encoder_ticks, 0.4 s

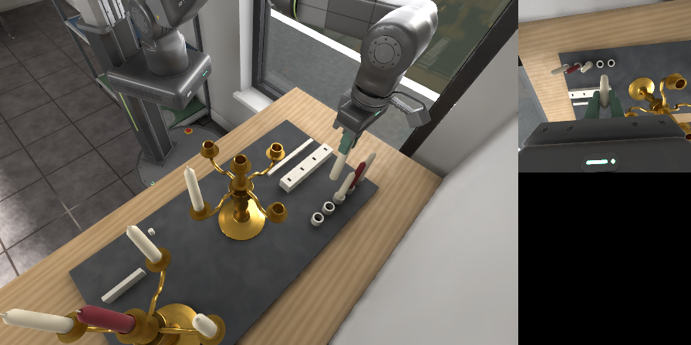R joints 21 63 21 0 95 6, 720 -321 309, 1 -1 -100, -45 -89 1, 16. Torso joints 468. Camera 649 -738 742, -16 54 -83, 94 33 4
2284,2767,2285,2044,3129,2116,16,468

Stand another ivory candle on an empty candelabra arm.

2322,2622,2459,2043,3096,2078,0,468
